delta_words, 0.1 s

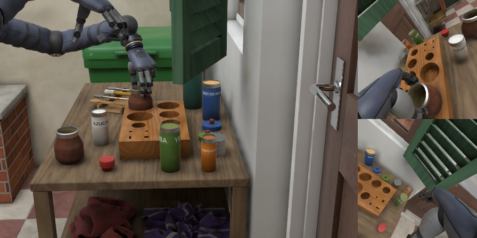R -196 239 1198, 0 100 0, 100 0 2, 96, tips 15 -12 123, 21 106 124, 4 106 125, -13 107 122, -28 104 102. L -134 477 1557, 1 100 0, -52 0 86, 50, tips 15 -14 124, 24 -79 125, 6 -79 125, -10 -43 56, -22 -42 51. Base. Camera 1321, -1 35 94, 100 1 0

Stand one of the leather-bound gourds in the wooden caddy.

R right 0 tipaway 0t500500500 L down 5 close 15t501478496i499511498m500512497r500501500l501500500 B500500500
